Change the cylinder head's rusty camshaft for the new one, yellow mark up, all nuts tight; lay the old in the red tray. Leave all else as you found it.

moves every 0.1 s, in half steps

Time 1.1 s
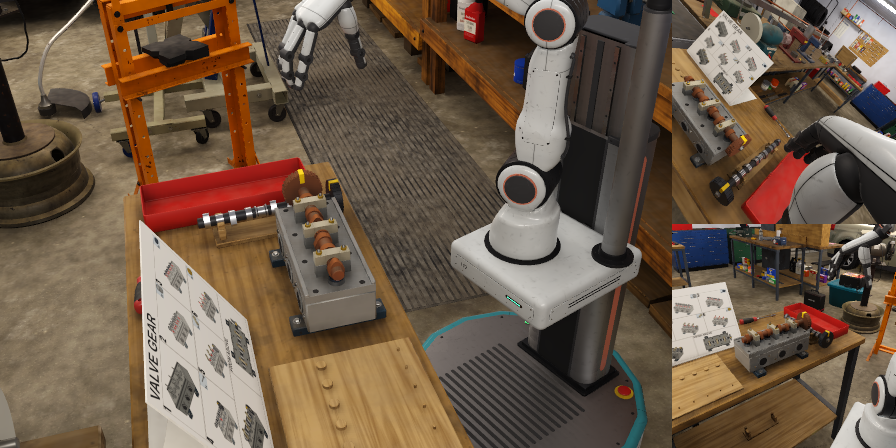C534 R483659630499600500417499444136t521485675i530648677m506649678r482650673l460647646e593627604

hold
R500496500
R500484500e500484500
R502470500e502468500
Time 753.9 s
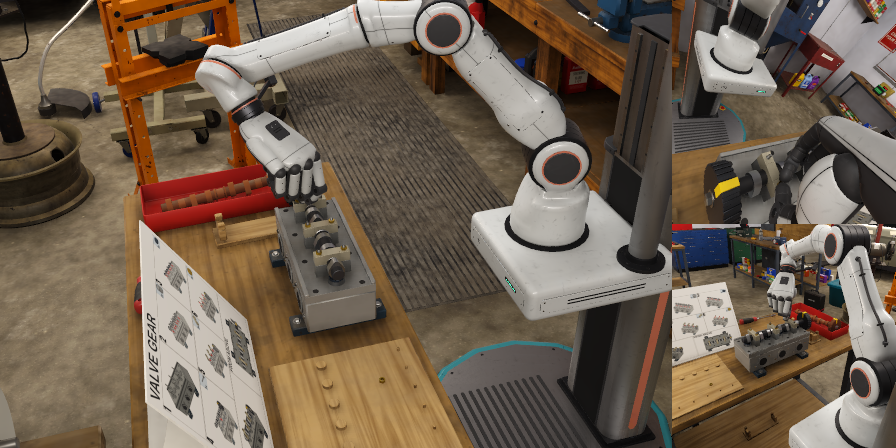C534 R465702569500600500583500444000t525554655i527578657m509564589r485561580l468559572e536617581

R504498500500452500500t500498500r500499500
R504498500500426500500t500497500i500503500
R504498498500410500500t500497500i500503500
R504498498502404500500t500497500i499505500m500499502r500500502l500499501
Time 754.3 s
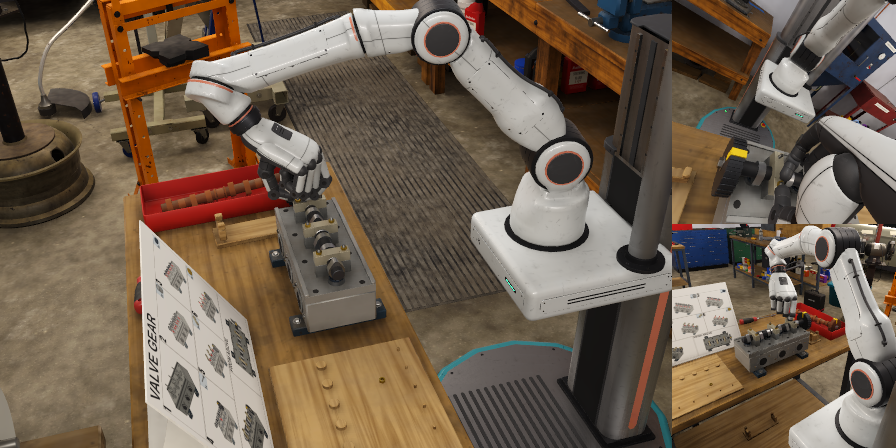C534 R465702569499600498600501496001t525551655i527581657m509564589r486560580l468559572e534619575

R506498500504400498500m500499507r500498506l501498505
R506500502504396498500m500499508r500499505l501498504
R504500502504394500500i500500499m500500509r500498509l501498508
R506498500502392500500m499499508
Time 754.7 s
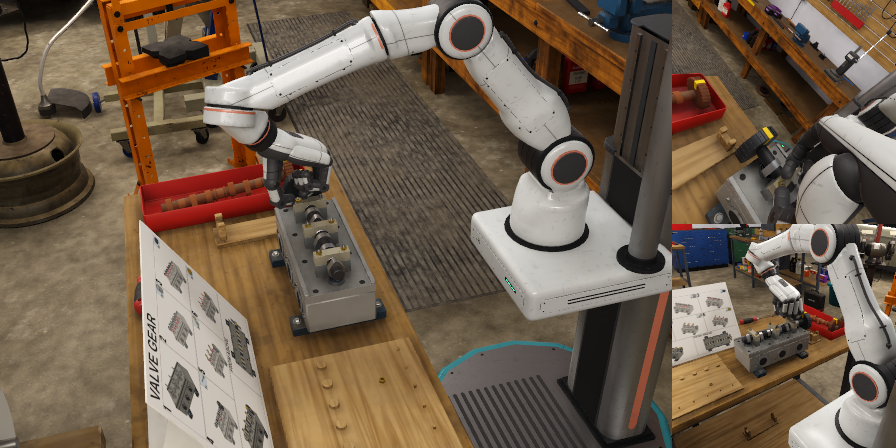C534 R466702569500600498573502568002t525549655i526584657m509563599r486558588l469556579e541614568

R506496502502394500500m499500503r500499506l501499505
R504496504504396500500m500500503r500500503
R502496504502398502500m500500503r500500503l501500502
R502496504502402502500m500500503l501500502
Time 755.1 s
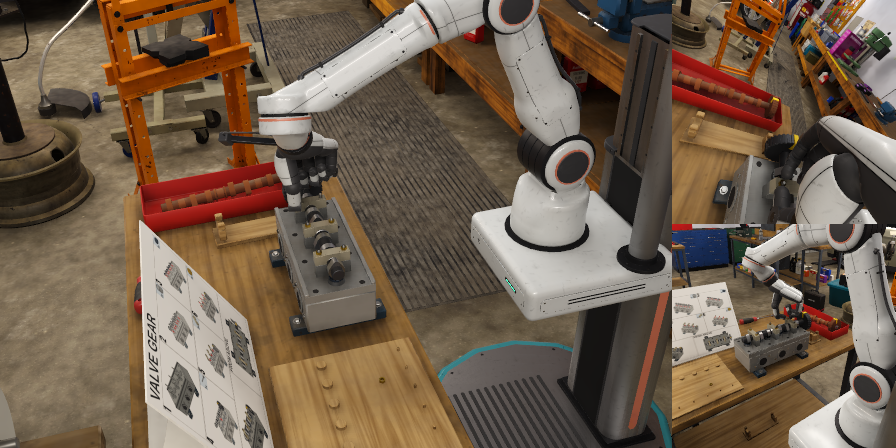C534 R467702570501600499504501600002t525549655i526584657m509562604r486557593l470556583e559604568

R502494504502404502500m500500502
R502494504500406502500m500500501
R500494504500410502500
R500496504500414502500
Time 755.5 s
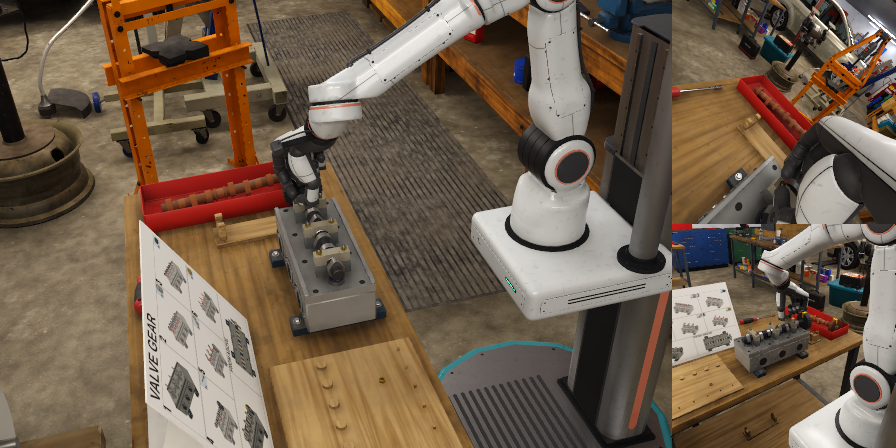C534 R466702571502600500439501580002t525549655i526584657m509562605r486557594l470555584e578598574

R500496504498418504500
R500496504498424504500
R500494504498432504500
R498496502498444502500
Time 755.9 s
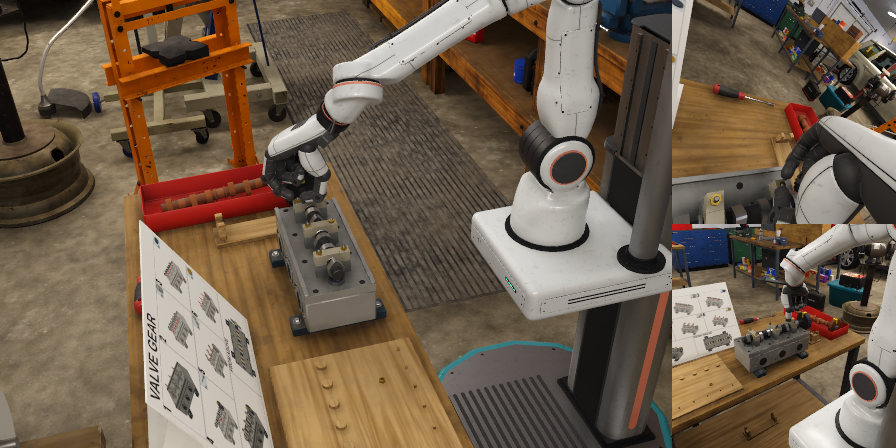C534 R466702571501600500407501536002t525549655i526584657m509562605r486557594l470555584e591597578

R500496502498452502500
R500498502498458502500
R500498502498462504500
R500498502498464502500
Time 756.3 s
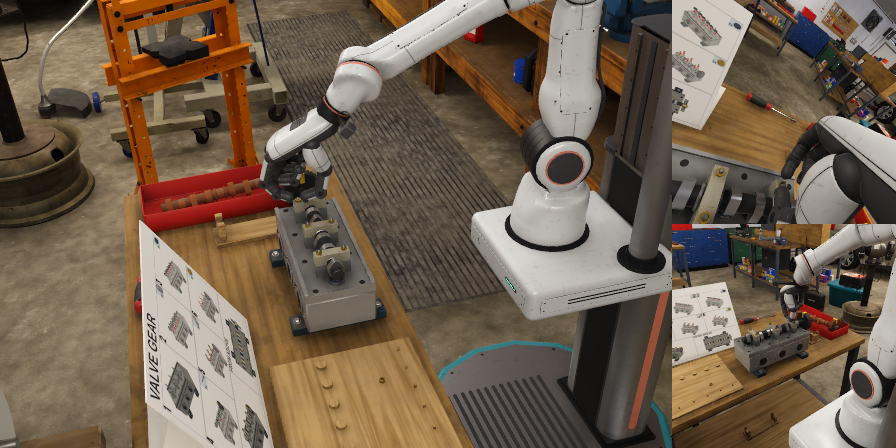C534 R466702571501600500400501506002t525549655i526584657m509562605r486557594l470555584e593597579

R500498502500466502500
R498498502500464502500
R500498500498464500500
R500498500498464500500
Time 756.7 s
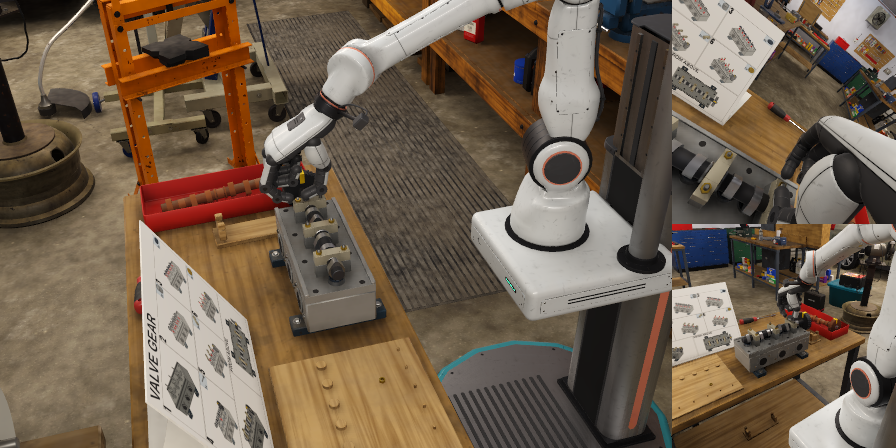C534 R465702571500600501402500479002t525549655i526584657m509562605r486557594l470555584e591597579

R500498502498460500500
R498498502498456500500
R498498500498450500500
R498498500498444500500
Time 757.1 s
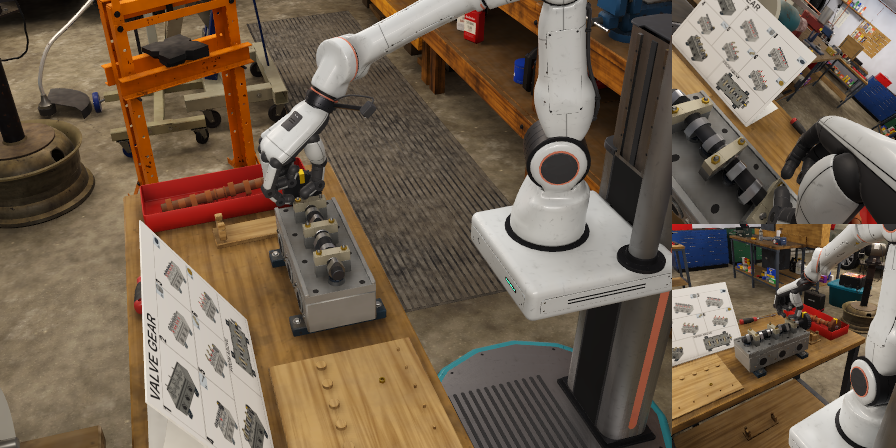C534 R465702571500600501416500446002t525549655i526584657m509562605r486557594l470555584e585597580

R500498500498436500500
R500500500498428500500
R500500500498420498500
R500502500498412496500
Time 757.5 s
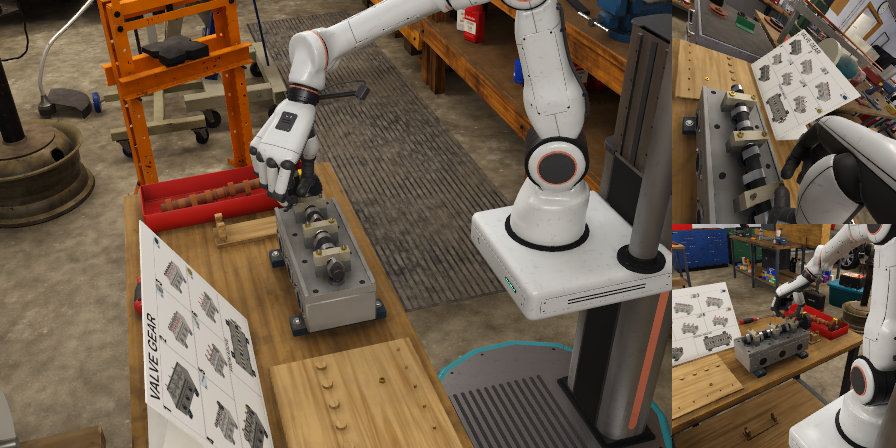C534 R465701570498600501458500409002t525549655i526584656m509562605r486557594l470555584e571600583

R500502500498408496500
R500502498498406496500
R502502498498420496500
R502502498500456496500
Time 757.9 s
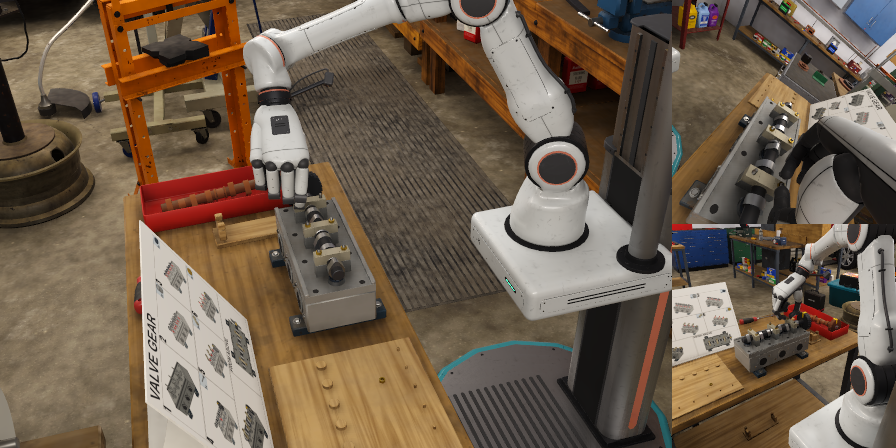C534 R464702570498600499519500402002t525549655i526584656m509562605r486557594l470555584e553607586

R502500500500488496500
hold
hold
hold
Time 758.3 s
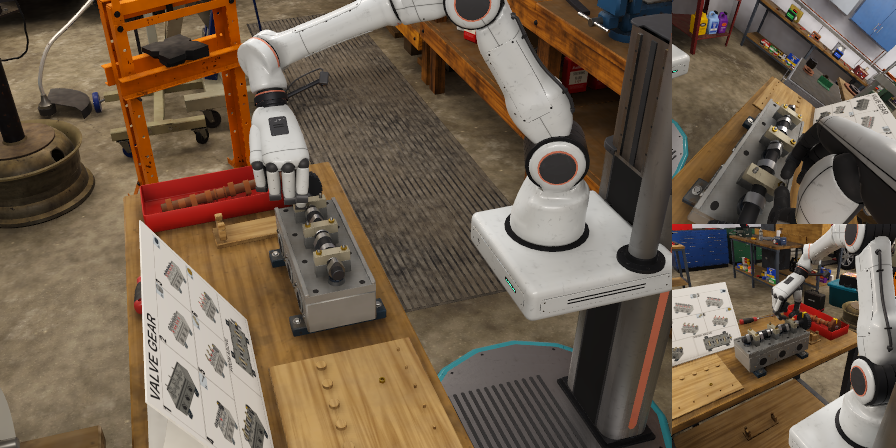C534 R465702570500600499520500402002t525549655i526584656m509562605r486557594l470555584e550608586

R502498500500502500500t500502499i500499500
R502498500500506500500t500505499i500495500
R502498502500512500500t500505500
R502498502500520500500i500495500
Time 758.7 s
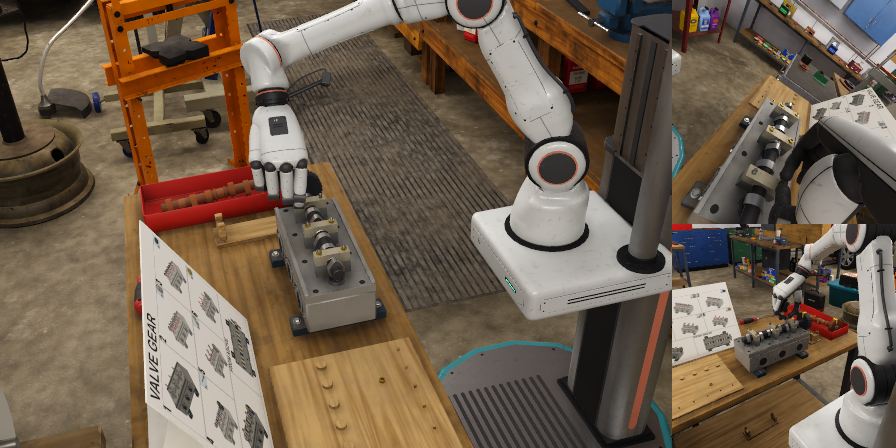C534 R464702570500600500513500401000t525553655i526580657m509562605r486557594l470555584e551608586

R502498502500532500500t500498500i500495500
R502498502500544502500i500495500
R504498502500560502500t500500499i500499500
R504498504500576502500t500505498i500497498m500500499r500500498l500500499
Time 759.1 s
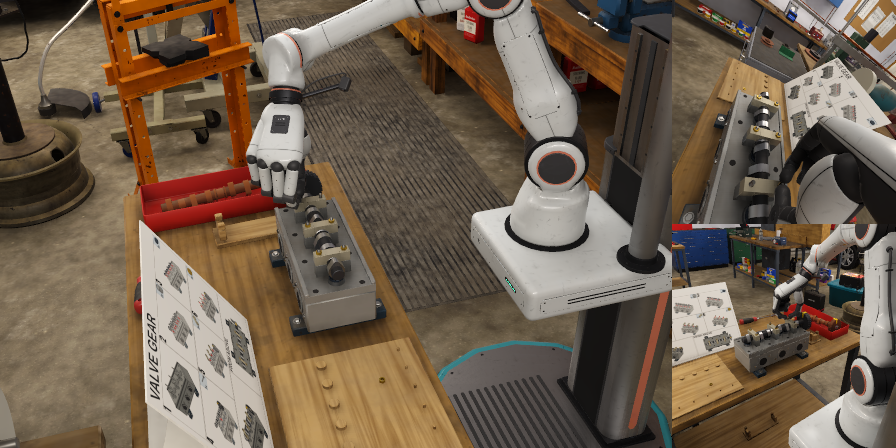C534 R465702570501600500475500403000t524552654i526577657m509562605r486557594l470555584e560603585

R504498504500584502500m500500497r500500497l500500498
R504496504502584504500i501496498m500500496r500500496l500501497
R504496502502576504500t501505498m500500496r500501497
R504496502502572504500t501506498i501495497m500500497r500501497l501501498
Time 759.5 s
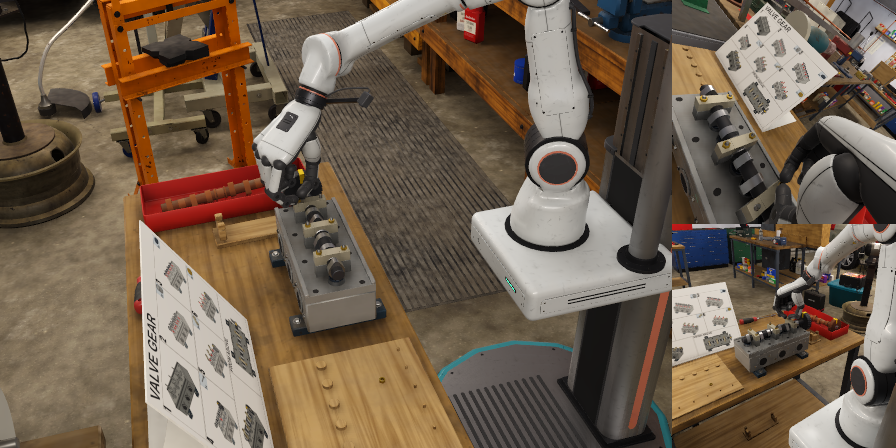C534 R465702571502600499424501435000t524553654i526578657m509562601r486558590l469556581e577598582

R504496502502562504500i501494497m500500497r500501497l501500498
R504496500502554504500
R502498500502546502500t501507497i501493496m500500498r500500498l500500498
R504498500502542502500t501508496i501492495m500500498r500500498
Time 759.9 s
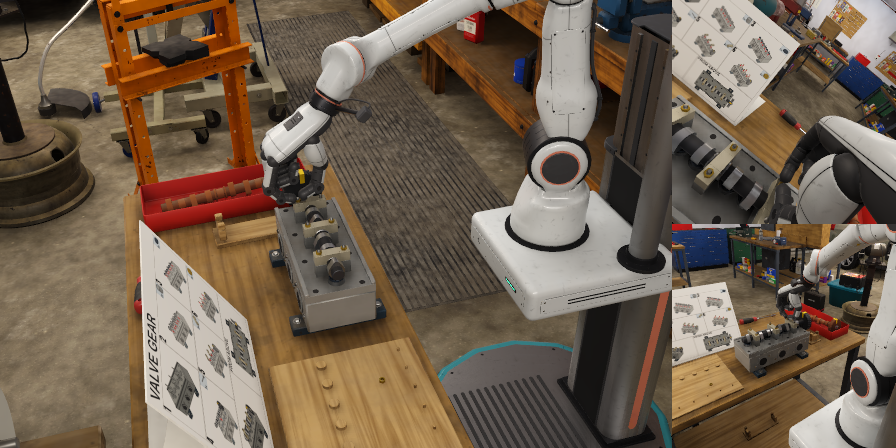C534 R465702571501600499404501470000t524553655i526578657m509562598r486558587l470557579e588597579

R504498500502540502500
R504498500502536502500t501509496i502491495m500500498r500501498l500501499
R504498500502534500500
R502498500502534500500t501510495i502489494m500500498r500501498l501501498
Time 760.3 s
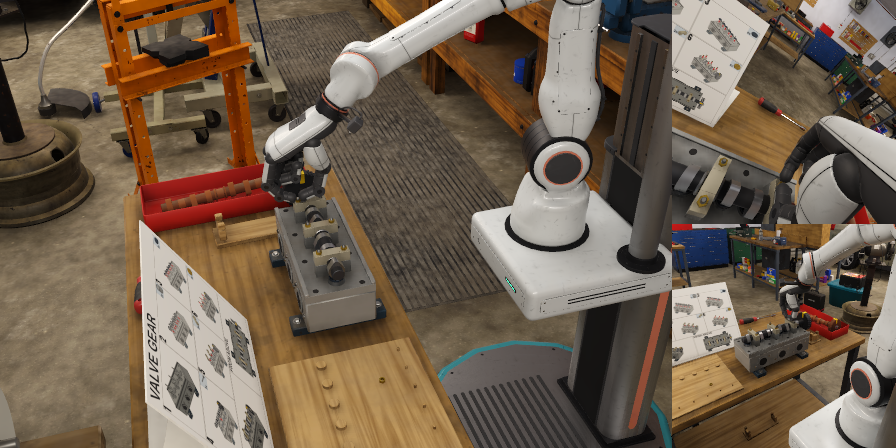C534 R465702571501600499400501498000t524553655i526578657m509562596r486559585l469558578e592597579

R502498500502534500500
R502498500502534500500t501511494i502488493m500500498r499501498
R502498500502536500500
R502498500502542500500t501512494i502487493m500501498l500500499
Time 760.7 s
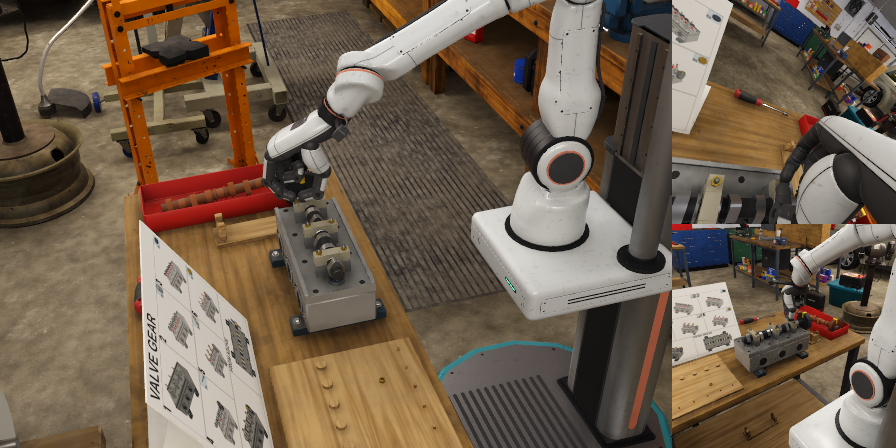C534 R466702572501600499402501522000t525554655i526578657m509562594r486559584l470558576e593597579

R502498498502550500500
R504498498502556500500t501513493i503486492m500501498r500501498l500500498
R504498498502568500500
R504498496502578500500t501514492i503485491r500501498l501501498
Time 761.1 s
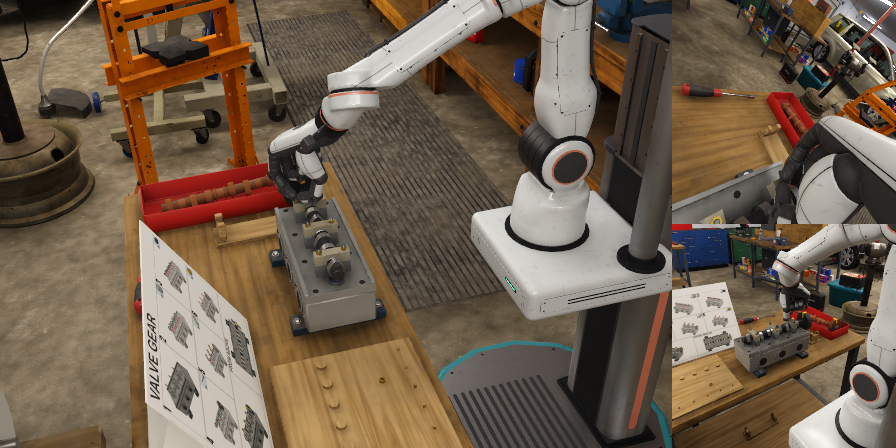C534 R466702571500600499426501568000t525554655i526578657m509564592r486560582l469558574e588597578

R504500494502582500500
R504500494502584498500t502515492i504484490m500500499r500501499l500501499
R502500494502584498500
R500500494500582498500t502516491i501483489m500500498r500501498l500500499
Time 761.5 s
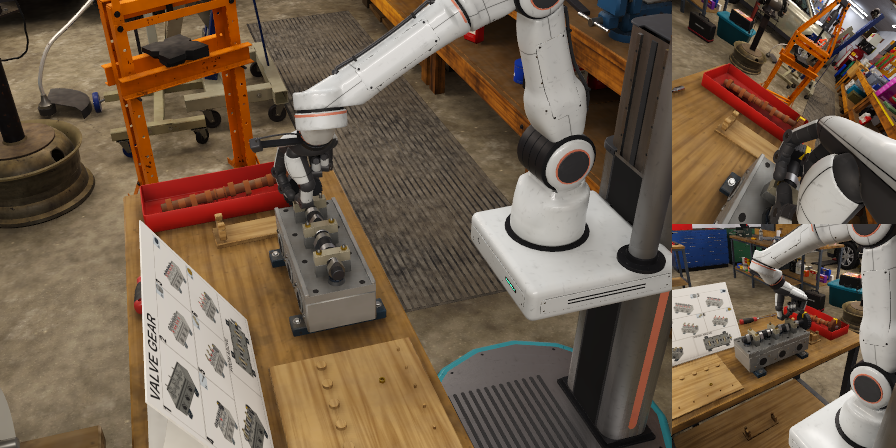C534 R467702570498600499480500598000t523556654i536573655m509564591r486561581l469559573e572600572

R500500496500582498500
R502500502500584496500t504514493i495492496
R506502502500584496500i498490495
R510502502500580498500
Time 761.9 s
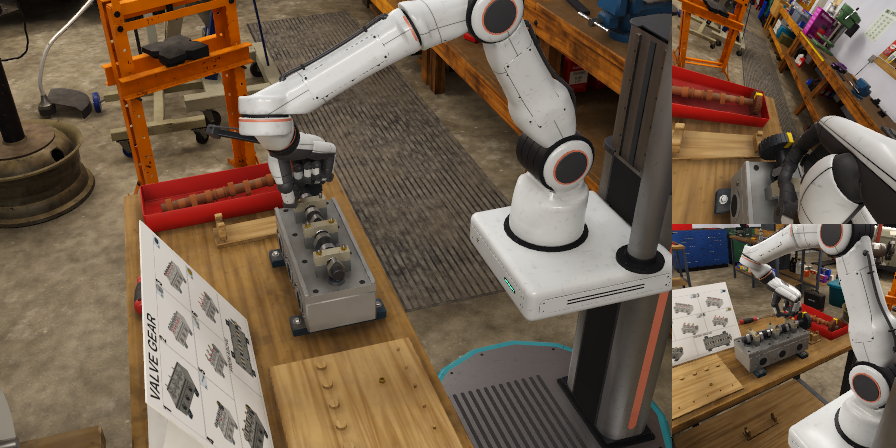C534 R465702570499600500535500594000t521559653i529571654m509563590r486561580l469559572e553607566

R504498502500492500500t506514494i501489494
hold
Rm500501499
Rt506515492i503488492
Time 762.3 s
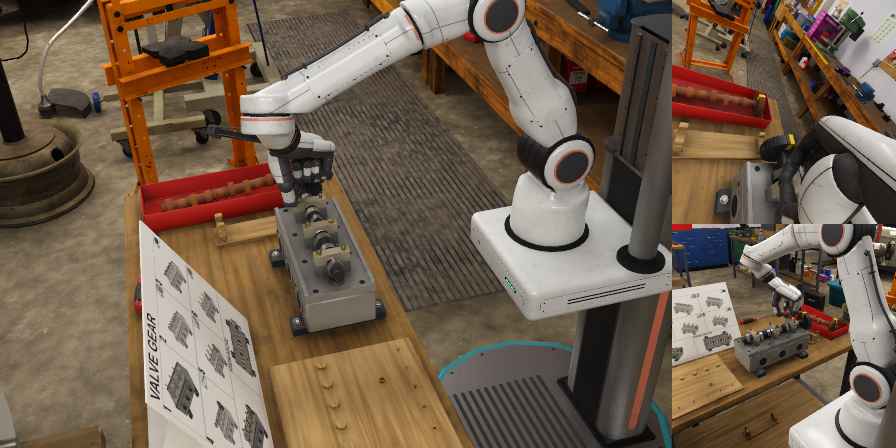C534 R465701570499600500532500595000t520558653i527571655m510564589r486561580l469559572e554607567

R508500498
R508498498
R512478486498492500500t506511495i502492495m500499502r500499502l501499502
R520454470498480498500t505501499i500502499m499498509r500500505l501499504
R530458446500462500500t504493501i499511501m499499510r500496511l500499507
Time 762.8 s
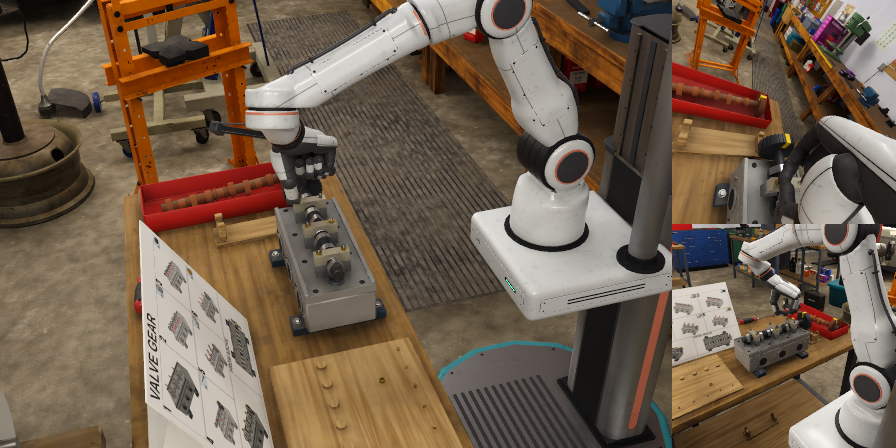C534 R467697567500600499525501597000t521558653i528572655m509563591r486560582l469558574e558605567

R536484424500446500500t504492501i498512502m499499512r500498507l501497510
R542498410500436500500i498509502m500497507r500499505l501498507
R544498408500432500500m500498506r500500503l501498504
R544496410500434500500m500500503l501500502
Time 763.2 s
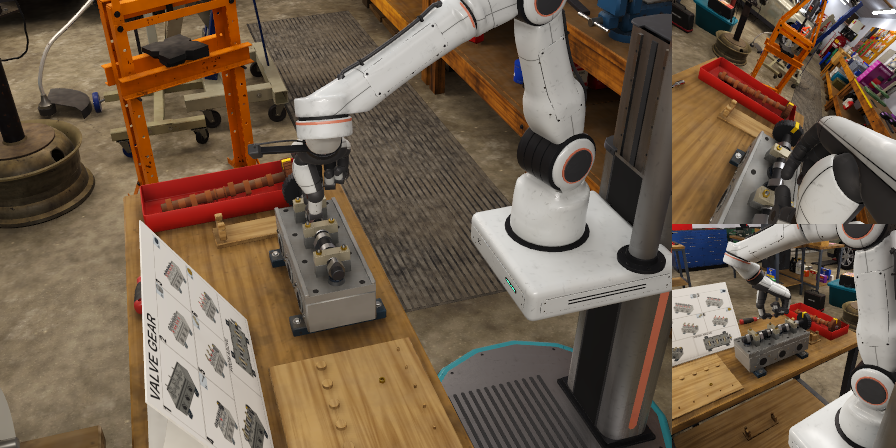C534 R474695551500600500486500599000t525551654i526583657m509561603r486558590l470556583e572600567

R542496408498434500500r500500503
R542498408496432500500r500499502
R542498410496432500500r500499502
R542498410498434500500
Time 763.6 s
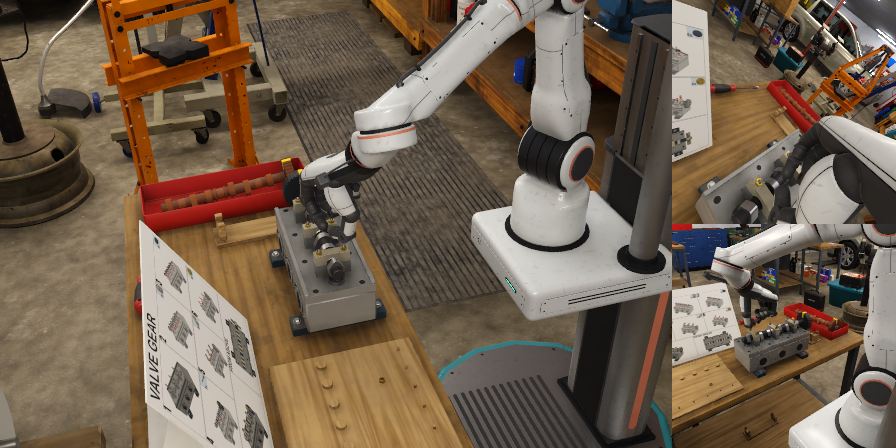C534 R484695528500600500434500575001t525550654i525585657m509561605r486557593l470556585e583598570

R540498408498434500500
R540502408496434500500
R540506410496432498500
R536528420496432498500
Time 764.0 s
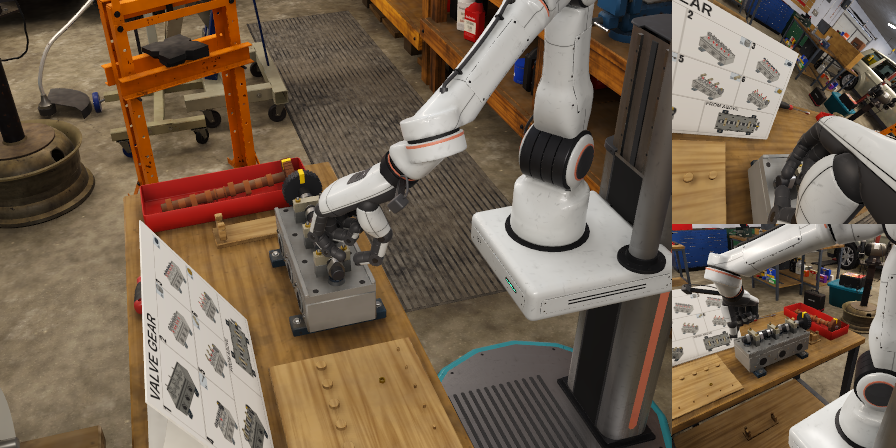C534 R493696508500600502406500534001t525550654i525585657m509561605r486557594l470556585e589597574

R532552428494430498500
R528570436494430498500
R524576442494432500500
R522580444494436500500
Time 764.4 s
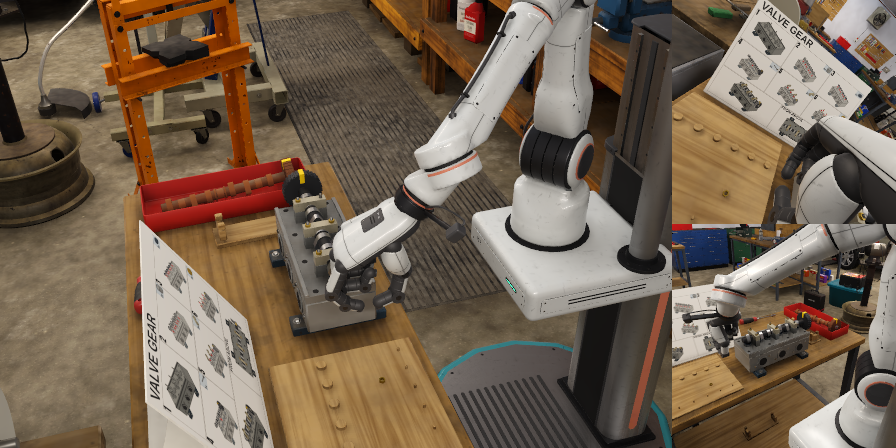C534 R499710493501600502402501481001t525550654i525585657m509561605r486557594l470556585e588597573

R522578448494438500500
R518574462496454500500
R508562480496474500500
R504538494
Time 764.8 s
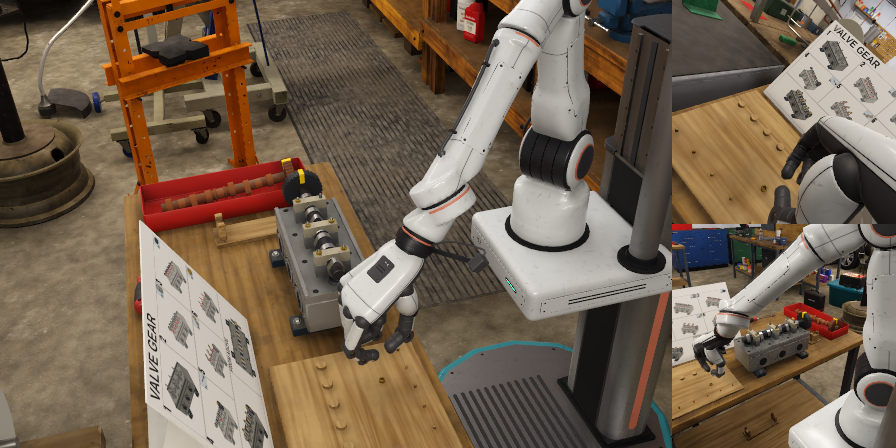C534 R503726483500600502414501449001t525550654i525585657m509561605r486557594l470556585e582598566

R500512502494498500500
R498498504496500500500i501500499
hold
hold
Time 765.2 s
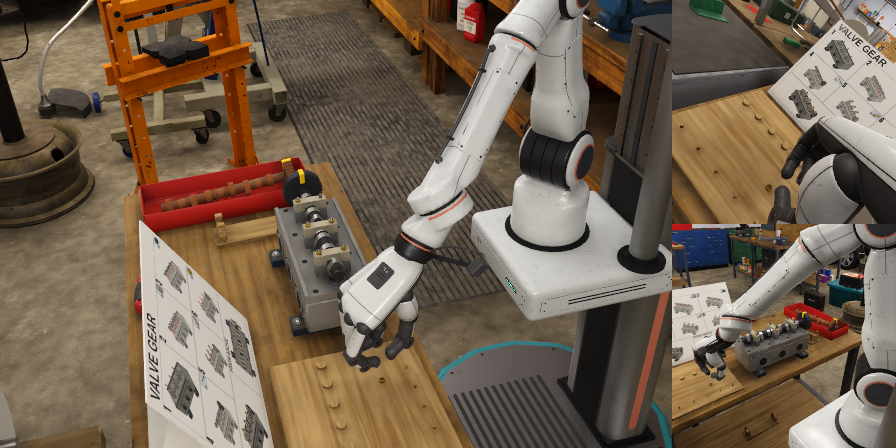C534 R503728483501600500415500448001t525550654i526585656m509561605r486557594l470556585e581599565

Ri499499500
hold
R498498502
R496498504
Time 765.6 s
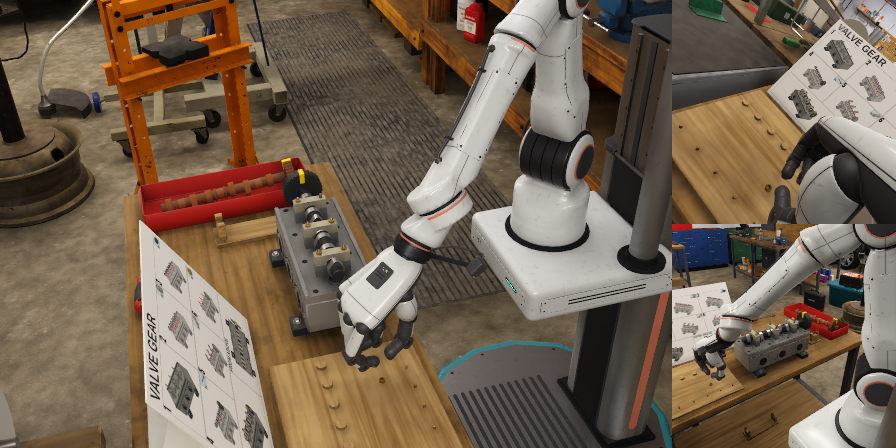C534 R502728483500600500415500448001t525550654i525584656m509561605r486557594l470556585e581599565

hold
hold
R500500502500502500500
R502506500500516500500
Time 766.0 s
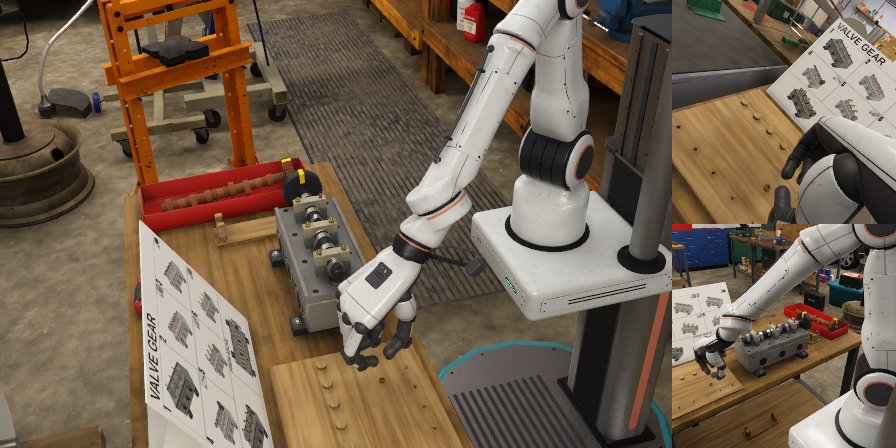C534 R502728484501600500414501450001t525550654i525584656m509561605r486557594l470556585e581599565

R502512496500530500500i501500500
R502520494500546500500
R502526492500558502500
R502528494500546502500i499499500
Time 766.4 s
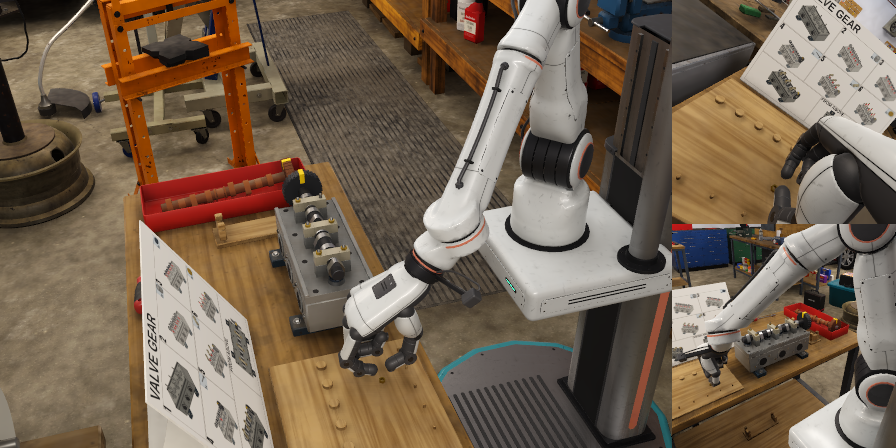C534 R503733482501600499401500483001t525550654i526584657m509561605r486557594l470556585e578600558

R502526496500526502500
R502522500502510500500
R500516502
R500508502500500500500
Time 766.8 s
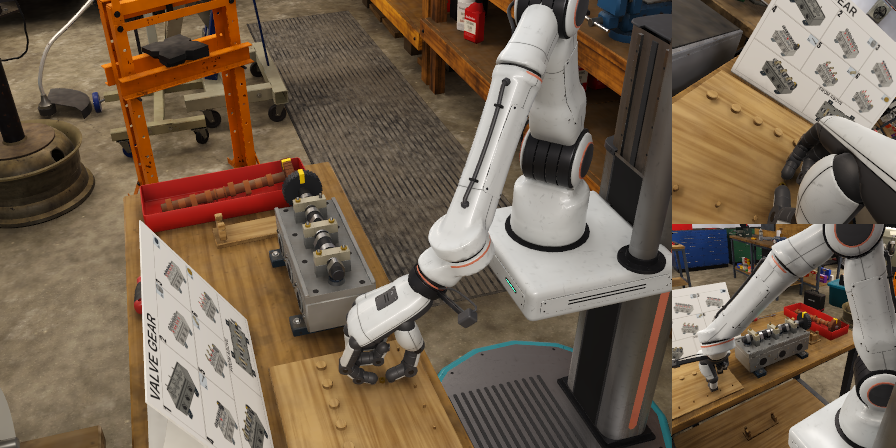C534 R503738482501600500400501491001t525550654i525584657m509561605r486557594l470556585e576602553

R502502502
hold
Ri501500500
Rt500501500i501499500
Rt500504500i501495500
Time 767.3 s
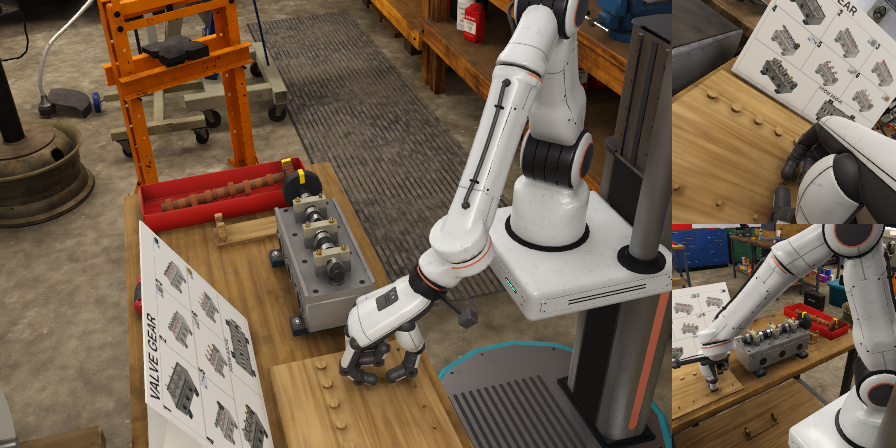C534 R503738481501600500400500491001t525550654i526584657m509561605r486557594l470556585e576602553

Ri500495500
Rt500504500i500495500
Rt500503500i500495500
Rt500499500i500499500
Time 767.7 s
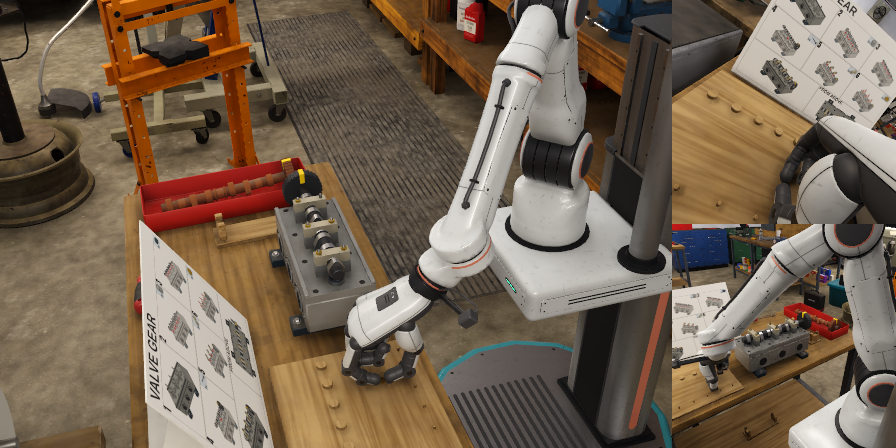C534 R503738481501600500400500491000t524554655i526579657m509561605r486557594l470556585e576602553

Rt500500499i500498499m500500497r500500497l500500498
Rm500500496r500500496l500500496
Rt500503499i500497499m500500495r500500496
R500490502m500500496r500501496l501501496
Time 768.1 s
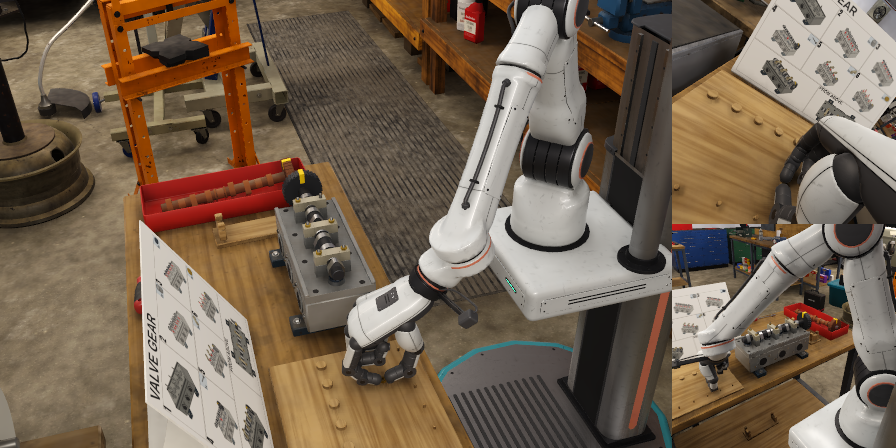C534 R503738481501600500400501491000t524553654i526578657m509562601r486557590l470556581e576602553

R500480504m500500496
R492464508500494500500m500501497r499501497l500501498
R482450512500488500500r499501498
R466438520500478500500l500500499
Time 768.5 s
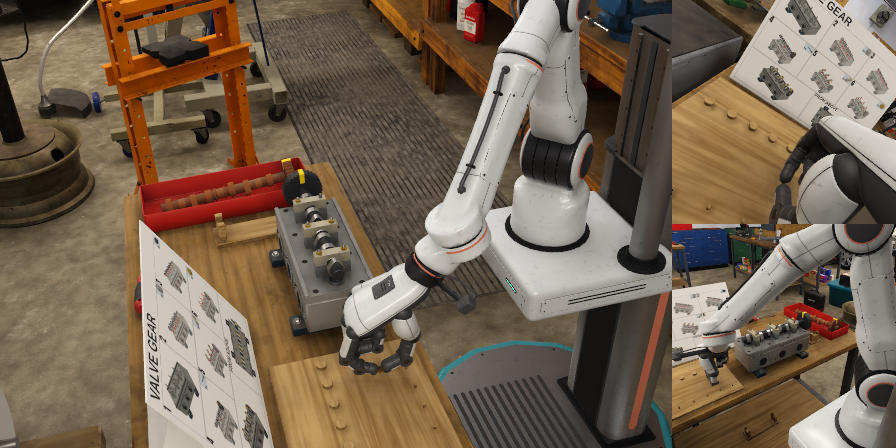C534 R501731483500600500401500486000t524553655i526578657m509562597r486558587l470557579e578601558

R454436528500470500500
R452440530500470500500
R458448528500474500500
R462452524500476500500
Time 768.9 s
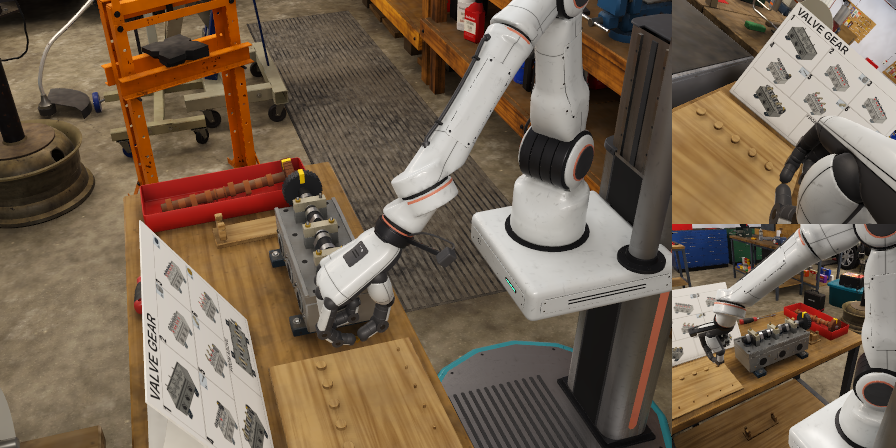C534 R491718488501600500406501465000t524553655i526578657m509563597r486558586l469557578e581598567

R462454522498476502500
R464458522498478502500
R466460524500478500500
R466460522500478500500
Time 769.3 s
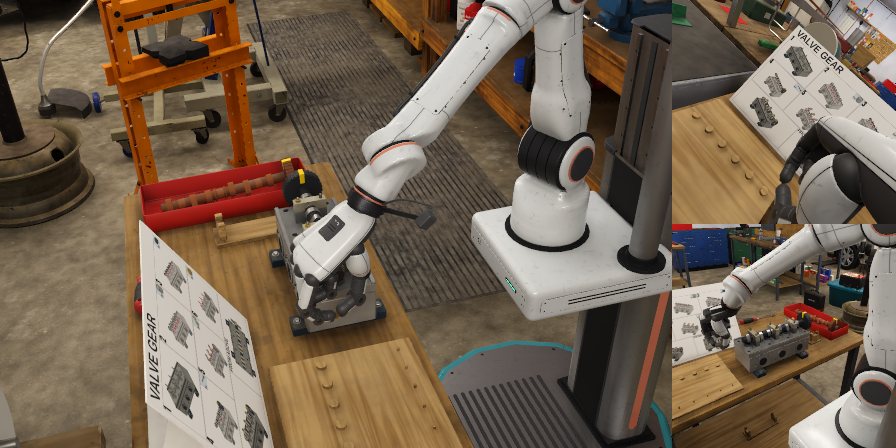C534 R483709493500600500414500449000t524553655i526578657m509563597r486558586l469557578e582598570

R466458522500476500500
R464456526500476500500
R462456530500474500500
R462462538500470498500
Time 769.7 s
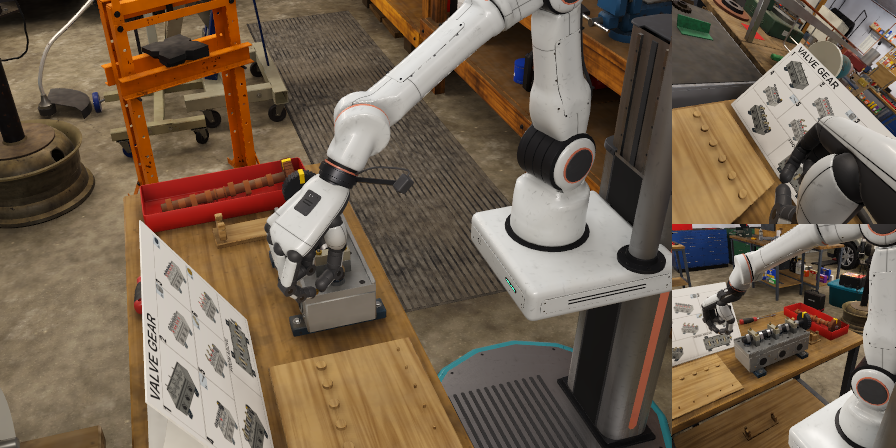C534 R475700498500600500425500434000t524553655i526578657m509563597r486558586l469557578e580598571

R464466546500468500500
R466476564498466500500
R470488578500464500500
R470496592500462500500
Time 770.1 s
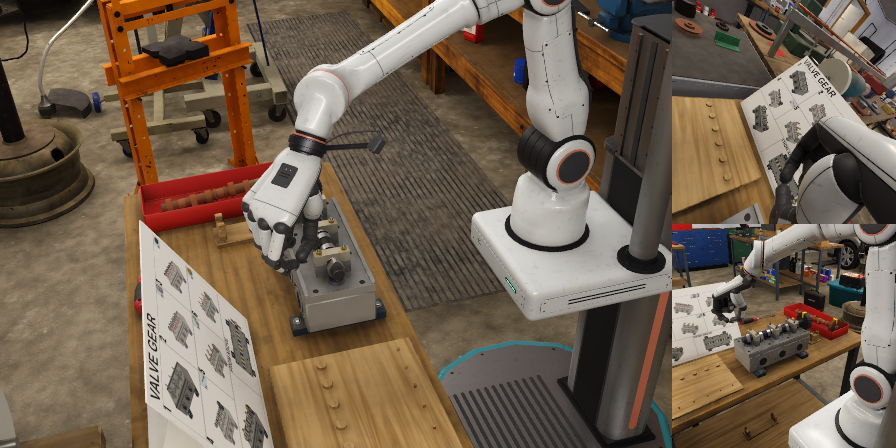C534 R467694510499600500444499417000t524553655i526578657m509563597r486558586l469557578e575599573

R470498602500458498500
R468500608500456498500
R468502610502456498500
R472504610502456498500
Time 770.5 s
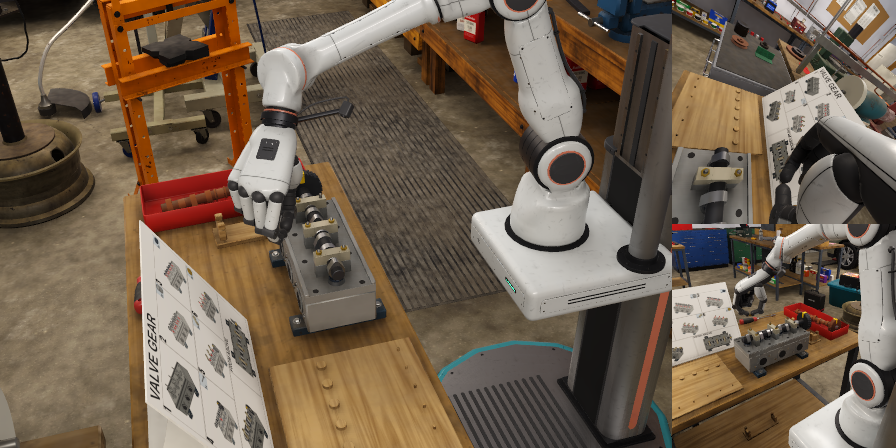C534 R460694533498600499474498403000t524553655i526578657m509563597r486558586l469557578e563602576

R476504610502454496500
R498502606504452496500
R528502602504452496500
R558502594504452496500
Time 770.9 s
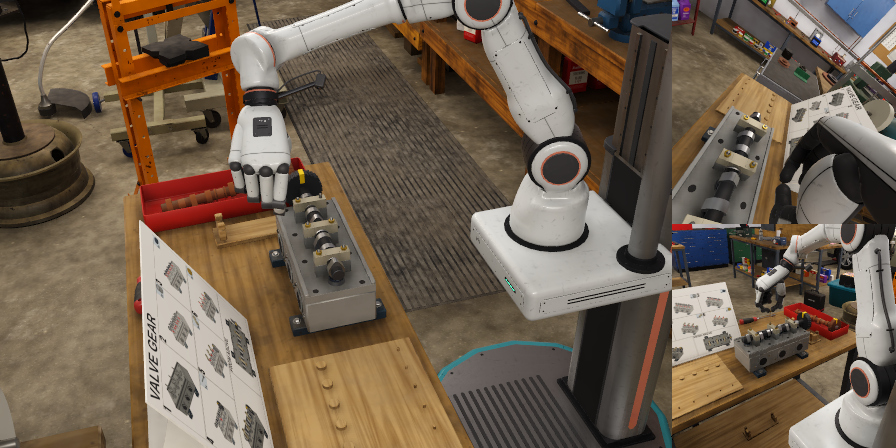C534 R458694552498600498505498400000t524553655i526578657m509563597r486558586l469557578e553607582

R574502586504454496500
R570504568504462496500
R558510554506470494500
R538518536506480494500
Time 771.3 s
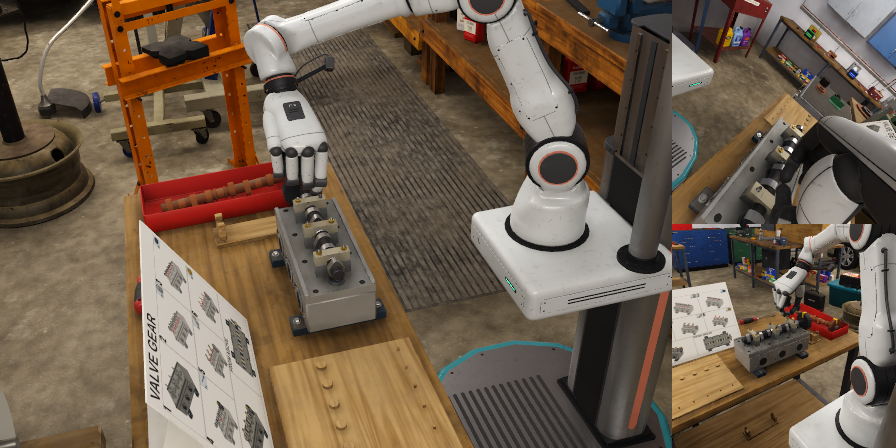C534 R473695570497600498537499407000t524553655i526578657m509563597r486558586l469557578e556605585

R522522520504488494500
R510520508
hold
hold
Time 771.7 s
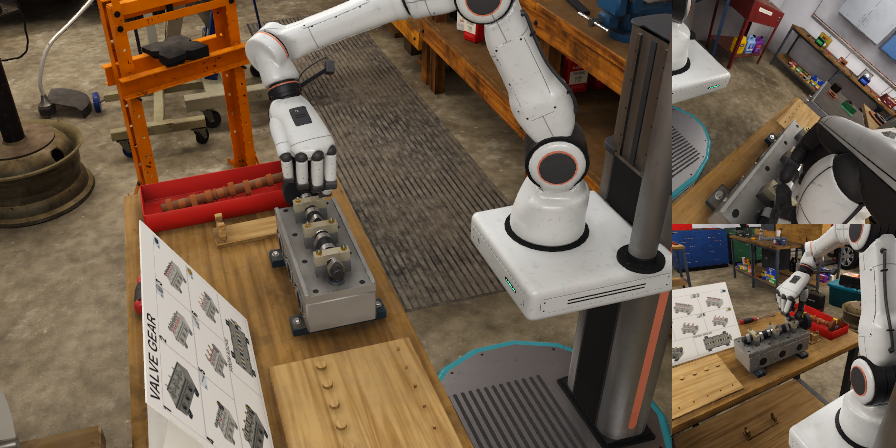C534 R475699573499600499542499409000t524553655i526578657m509563597r486558586l469557578e555606585

R504498500
hold
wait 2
R504500500
R506500500
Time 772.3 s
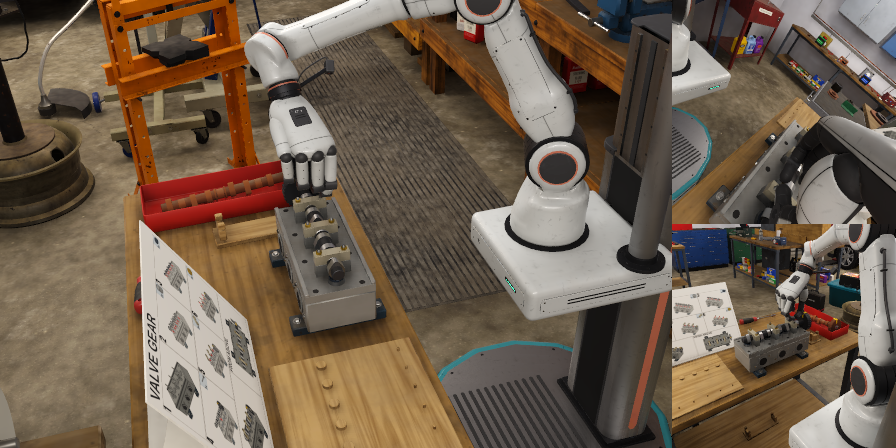C534 R476699573500600499542499409000t524553655i526578657m509563597r486558586l469557578e555606585

R504498500
hold
hold
R502500500t501504498m500500499
